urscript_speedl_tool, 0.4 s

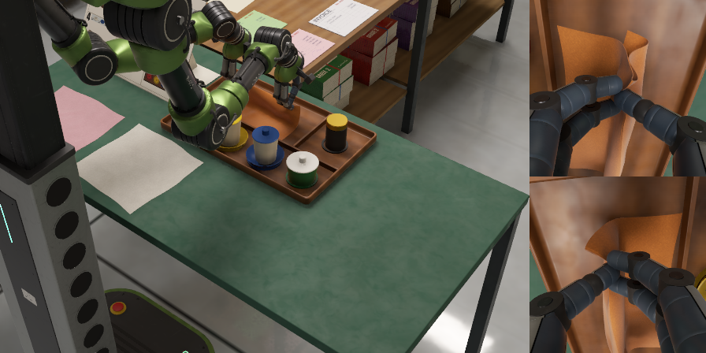R 53 1310 1724, -1 100 -2, -62 -2 -78, 0, tips 0 -7 144, 12 0 146, -12 -3 145. L -83 1310 1832, -1 100 -1, 62 1 78, 0, tips 0 6 140, 12 -5 142, -12 -3 145. Base. Camera 2168, 0 67 74, 100 1 0

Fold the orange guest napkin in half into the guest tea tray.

speedl(in_tool([-0.003, -0.039, 0.037, 0.00, 0.00, 0.00]), a=5) # right
rq_move(255) # right
set_thumb([0.000, 0.000, 0.000]) # right
set_index([0.000, 0.000, 0.000]) # right
set_middle([0.000, 0.000, 0.000]) # right
speedl(in_tool([0.000, 0.040, 0.035, 0.00, 0.00, 0.00]), a=5) # left
rq_move(255) # left
set_thumb([0.000, 0.000, 0.000]) # left
set_index([0.000, 0.000, 0.000]) # left
set_middle([0.000, 0.000, 0.000]) # left
set_base([0.000, 0.000, 0.000])
